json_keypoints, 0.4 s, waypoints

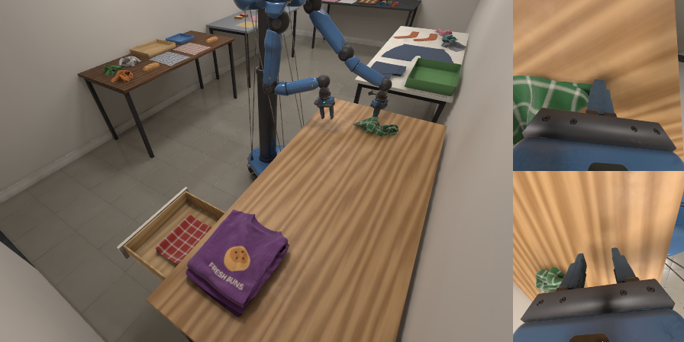R 395 -135 911, 26 0 -97, -97 0 -26, 48. L 628 186 814, -1 0 -100, 62 78 -1, 0. Base. Camera 813 -1556 1798, -41 60 -68, 84 54 -4
{"right": {"points": [364.0, -135.2, 1027.3, 427.9, -135.1, 920.2, 362.4, -134.8, 902.6]}, "left": {"points": [629.6, 186.6, 933.9, 634.6, 194.0, 813.8, 622.1, 178.4, 814.0]}, "base": [0.0, 0.0, 0.000]}

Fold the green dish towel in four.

{"right": {"points": [363.8, -134.8, 1027.5, 427.8, -134.8, 920.5, 362.2, -134.5, 902.8]}, "left": {"points": [617.3, 195.9, 931.3, 621.4, 204.3, 811.3, 608.9, 188.6, 811.4]}}
